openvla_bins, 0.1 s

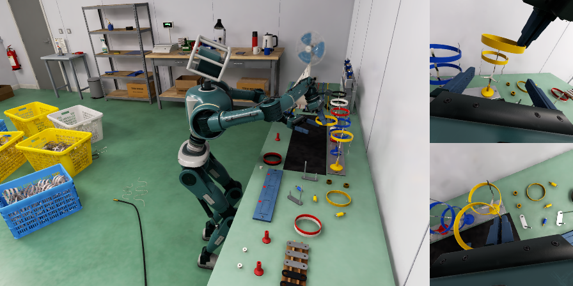R 546 -106 1409, 47 87 14, -49 39 -78, 4. L 521 -82 1518, 71 38 -60, -71 35 -61, 110. Base. Camera 887, -6 -88 -47

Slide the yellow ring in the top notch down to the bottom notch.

128 128 128 128 128 128 0 133 128 127 128 128 128 255 128 128 128
